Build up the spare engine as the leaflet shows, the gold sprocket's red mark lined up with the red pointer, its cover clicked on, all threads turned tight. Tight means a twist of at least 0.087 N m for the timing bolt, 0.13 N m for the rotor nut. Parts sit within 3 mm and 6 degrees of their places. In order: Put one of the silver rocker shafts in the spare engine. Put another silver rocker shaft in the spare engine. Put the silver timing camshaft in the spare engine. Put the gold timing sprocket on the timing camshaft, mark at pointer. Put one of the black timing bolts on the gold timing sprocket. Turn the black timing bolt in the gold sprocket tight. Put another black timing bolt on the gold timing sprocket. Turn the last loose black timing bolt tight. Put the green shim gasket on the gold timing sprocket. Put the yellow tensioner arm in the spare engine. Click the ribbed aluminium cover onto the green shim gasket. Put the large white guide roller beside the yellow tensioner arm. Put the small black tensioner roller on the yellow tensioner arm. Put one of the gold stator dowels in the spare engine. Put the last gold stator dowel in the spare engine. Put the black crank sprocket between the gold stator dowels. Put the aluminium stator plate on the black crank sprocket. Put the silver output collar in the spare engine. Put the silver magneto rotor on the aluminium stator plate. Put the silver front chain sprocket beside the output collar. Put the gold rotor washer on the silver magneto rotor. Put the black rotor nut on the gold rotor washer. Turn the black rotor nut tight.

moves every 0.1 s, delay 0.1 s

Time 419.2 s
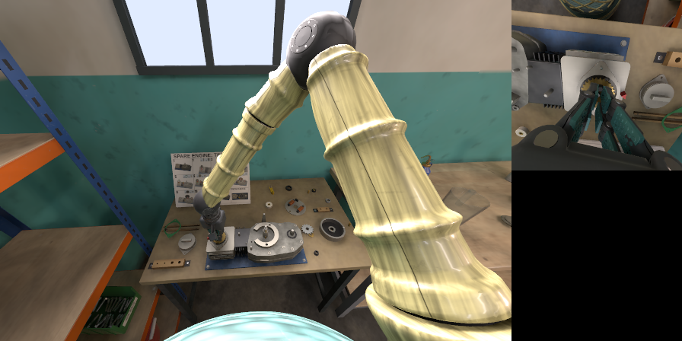C538 R461665351500599512400500503007e530509343

hold
hold
R499499500500499500500
hold
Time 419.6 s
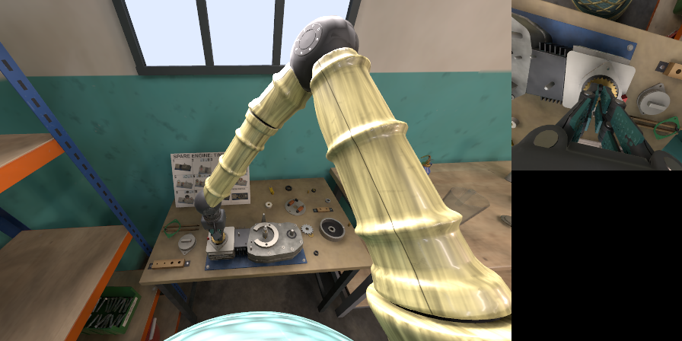C538 R461665351500599513400501497007e530509343

hold
R500500499500512501500
R500500499500523500500e489495494
R500499499500517500500
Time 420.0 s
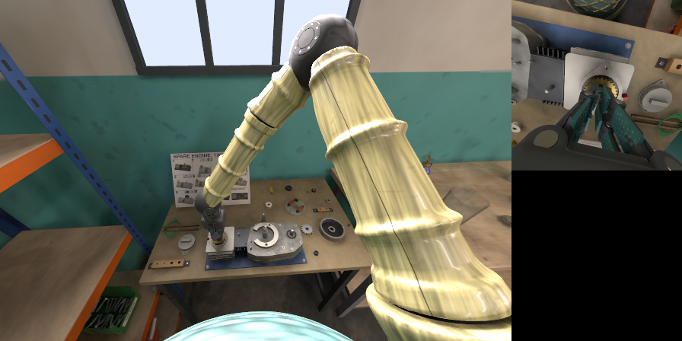C538 R461665351502599512401500514007e528508342

R499499500
hold
R499500500500501500500
hold
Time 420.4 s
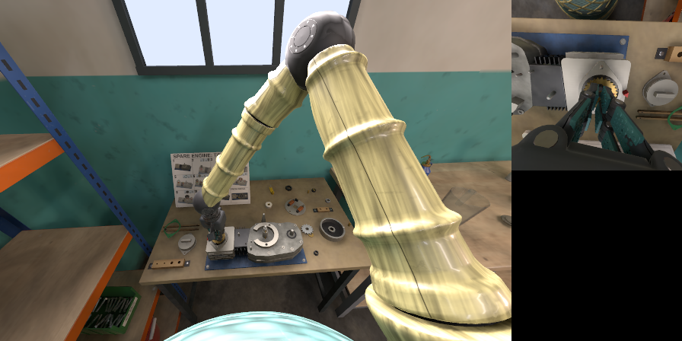C538 R461665351502599512402500519007e527508342

hold
R500500500
hold
hold
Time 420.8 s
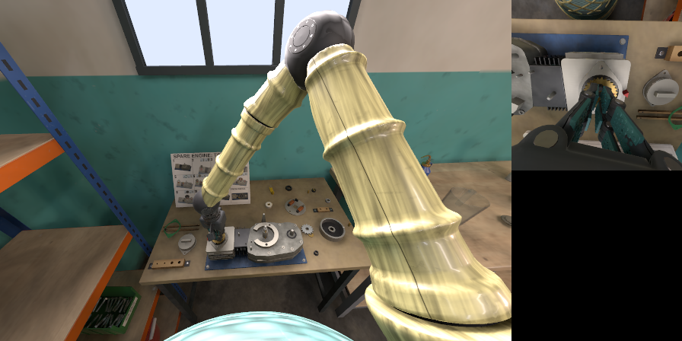C538 R462665351503599512402500519007e527508342

hold
R499500500500500500510
R499500500500500500509
hold
hold
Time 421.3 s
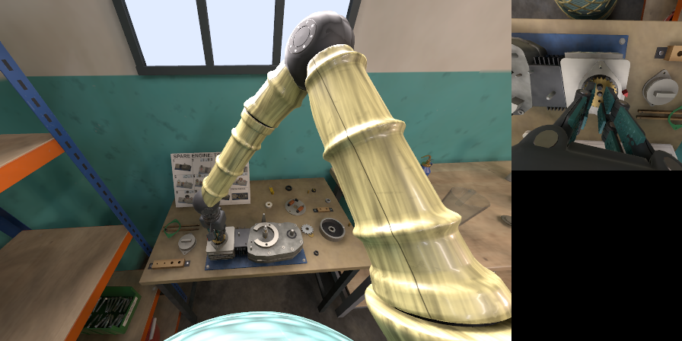C538 R461665351503599512402500519016e527508342

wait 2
R498487500500499500500
R493476502500497500508
R476484507499491500500e507506506
R457501512498484500500e495528518
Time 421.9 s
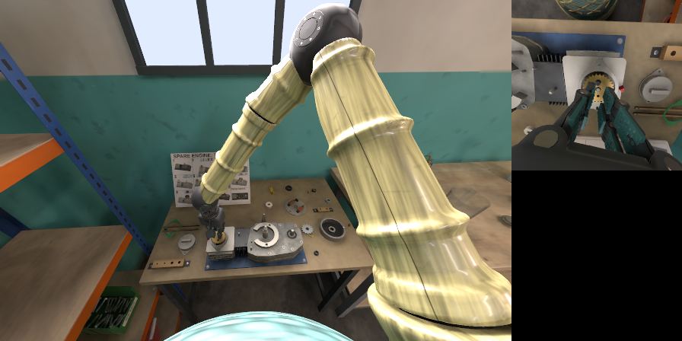C538 R459659352502599512401500516022e530507342

R448512517497482500500e486538521
R448515517497482500500e482540519
R449514514498482501500e480541517
R449513514499481501500e478541514
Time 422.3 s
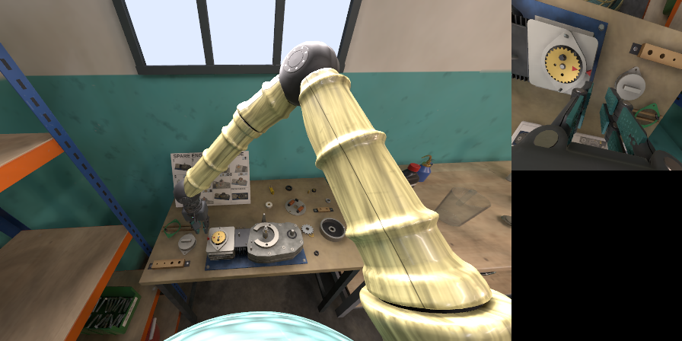C538 R437663358500600508401501489024e523524350

R449514515498481500500e475543512
R449516516498482500500e473544509
R448515516498482500500e470544505
R449514515499481500500e468544502
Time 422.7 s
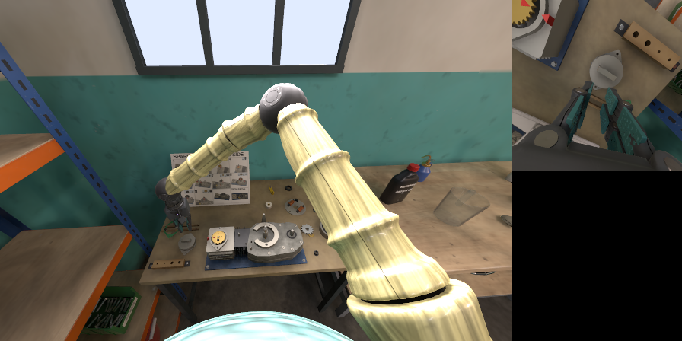C538 R415669365499600503407500462024e511543354

R449514515499481500500e465544498
R450514514499482500500e465544495
R458513512499485499500
R469509509500489500500
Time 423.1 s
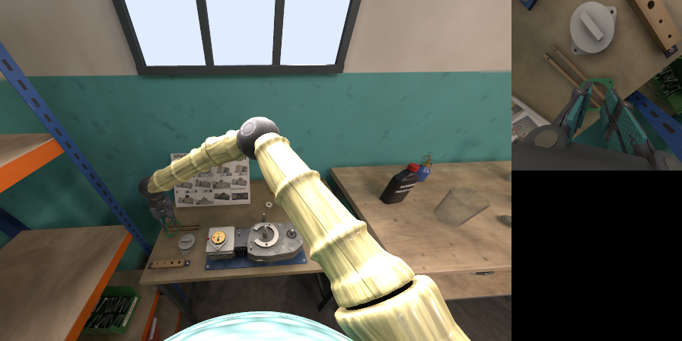C538 R394675371500600500421499439024e497562352

R484505504
R495501502501498501500
hold
hold
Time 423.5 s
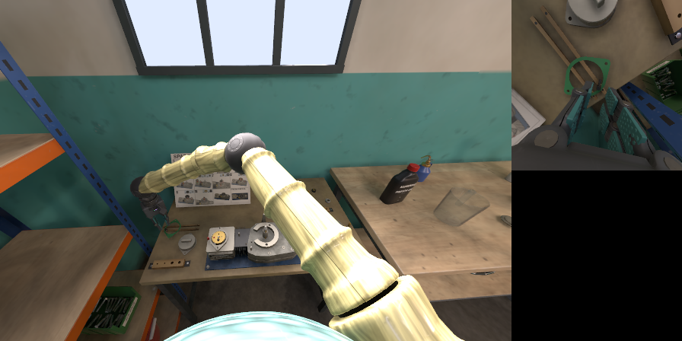C538 R387677373500600499426499433024e493566351

R498506500501497500494
R497512501501494500500
R496515501500493500500
R497514501500493500500
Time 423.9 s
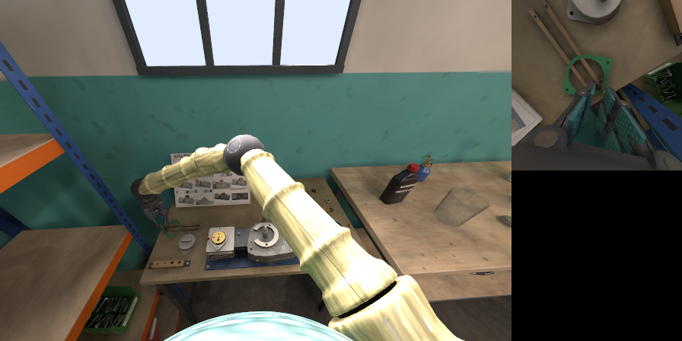C538 R387681374500600500430500429018e492569351

R498508500
R499502499
hold
hold
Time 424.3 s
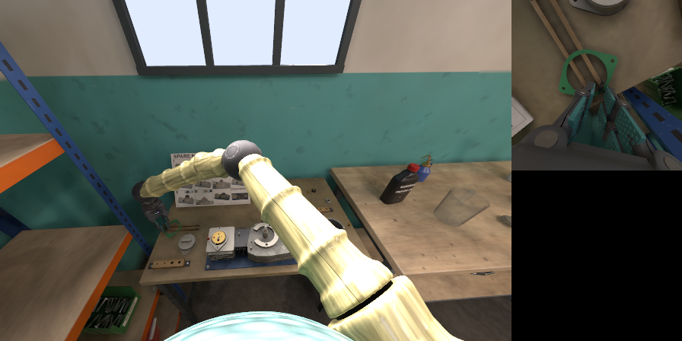C538 R386684374500600500434500425018e491571350

Re502505502
R500502500
R500505500e503509502
R500505500e503512503
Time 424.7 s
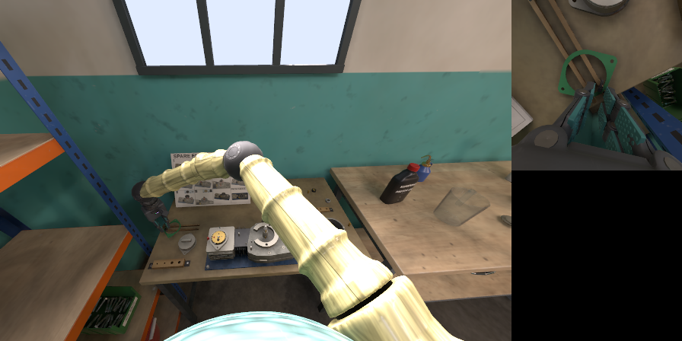C538 R386684373500600500434500425018e491573351

R500505500e505512503
R500500500e500497499
hold
hold
